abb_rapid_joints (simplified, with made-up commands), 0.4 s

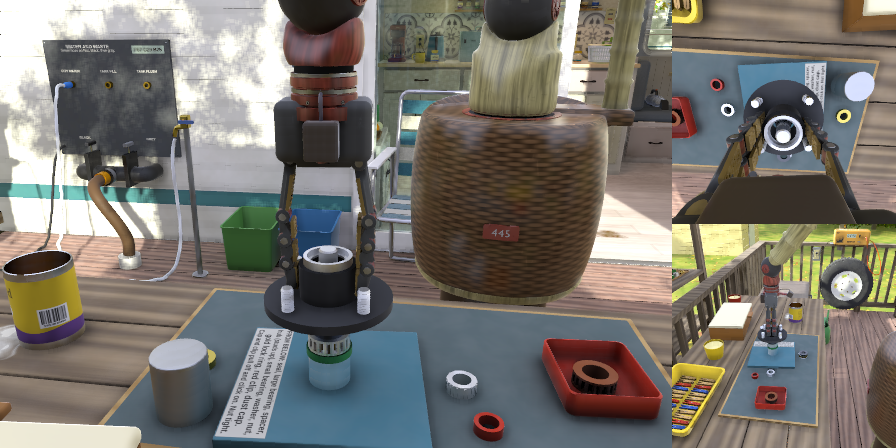R joints 17 29 27 82 1 41 -30, 635 -185 160, 0 1 -100, 21 -98 -1, 60. Torso joints 266. Camera 1137 -26 400, -90 -27 -34, -28 96 -1
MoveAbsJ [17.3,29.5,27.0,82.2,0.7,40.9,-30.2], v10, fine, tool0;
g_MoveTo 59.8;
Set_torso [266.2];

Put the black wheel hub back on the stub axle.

MoveAbsJ [17.3,31.0,27.8,81.5,0.7,39.2,-30.3], v60, fine, tool0;
g_MoveTo 49.7;
